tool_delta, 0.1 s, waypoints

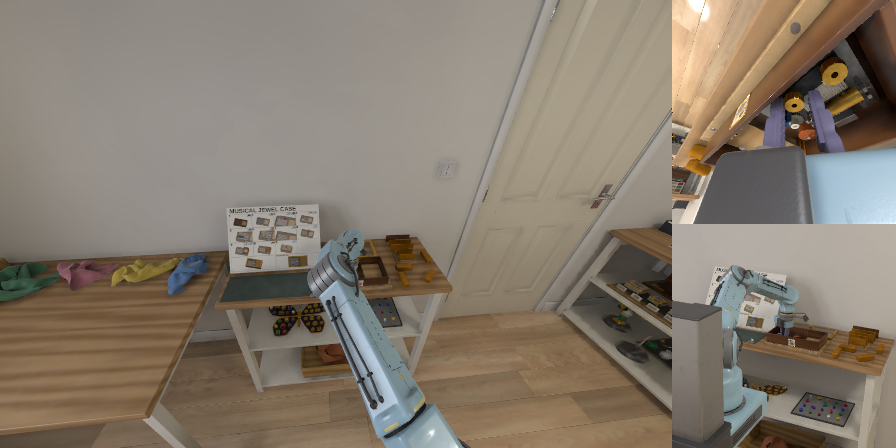R 57 696 699, -1 100 0, -87 -1 49, 25. Base. Camera 1536, 0 52 85, 100 0 0

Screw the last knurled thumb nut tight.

R498499489500500486500 B500500500
